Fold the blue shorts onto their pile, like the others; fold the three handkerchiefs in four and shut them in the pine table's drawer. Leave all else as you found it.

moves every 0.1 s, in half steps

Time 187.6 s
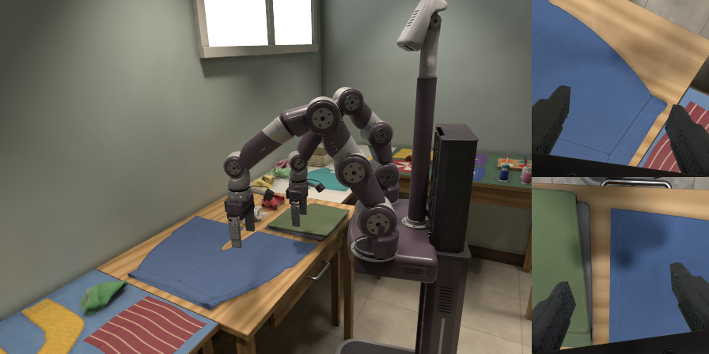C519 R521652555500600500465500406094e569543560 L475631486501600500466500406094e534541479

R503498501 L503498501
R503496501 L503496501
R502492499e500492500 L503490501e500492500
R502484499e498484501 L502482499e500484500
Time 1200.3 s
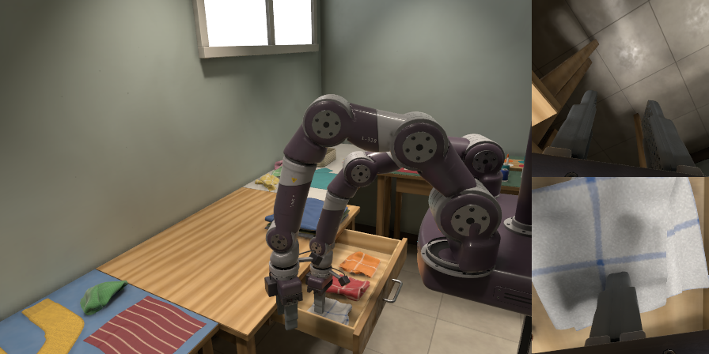C519 R530704488492599487446485417000e562583491 L503655423500600500530500405046e528532417

R503498496
R501498497
R501498497
hold
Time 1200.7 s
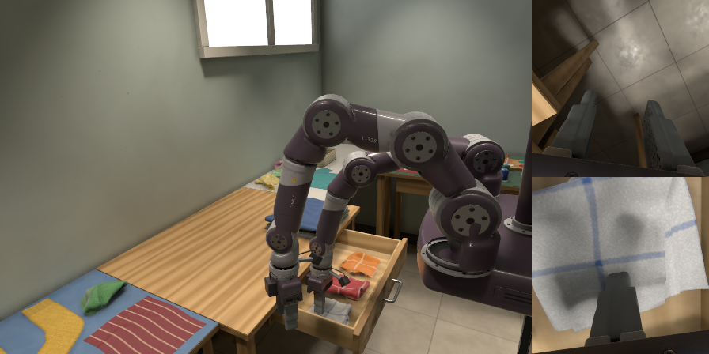C519 R530704488492599487446485417000e562583491 L503655423500600500530500405046e528532417

R502500499
hold
R502498499
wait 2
R502498499
R501498497
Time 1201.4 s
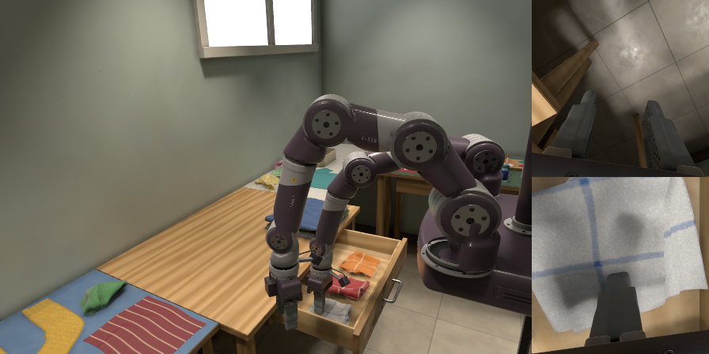C519 R529704487492599487446485417000e562583490 L503655423500600500530500405046e528532417

R500498496
R500498496
R500498496
R499498494
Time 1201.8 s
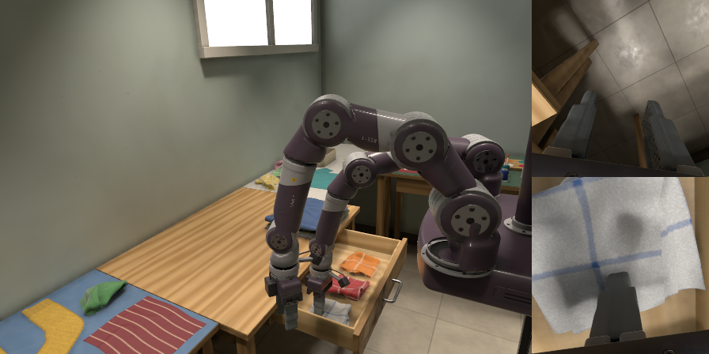C519 R529704486492599487446485417000e562583490 L502655423500600500530500405046e528532417

R499498494
hold
R501498497
hold
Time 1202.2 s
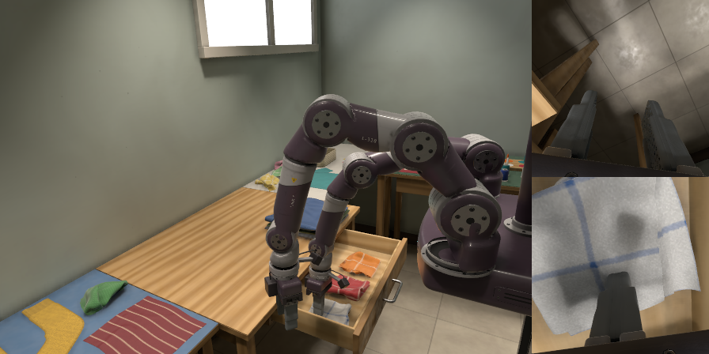C519 R528704485492599487446485417000e562583489 L502655423500600500530500405046e528532417

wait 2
R503496501
R503490501
R502482499
R503472501500500500510
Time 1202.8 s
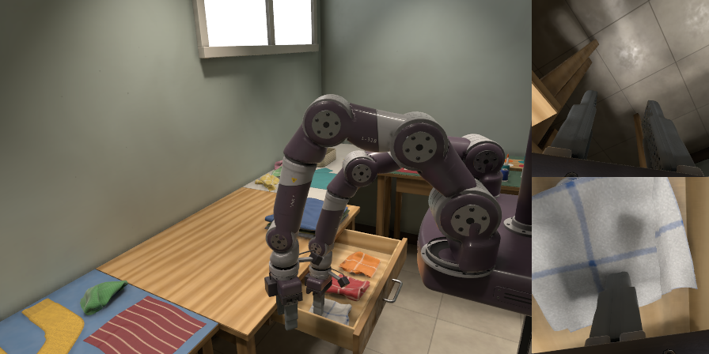C519 R528702485492599487446485417000e562581489 L502655423500600500530500405046e528532417

R506464504500496500507
R508456507503492501500
R518446513504490500504
R527434522505488497511
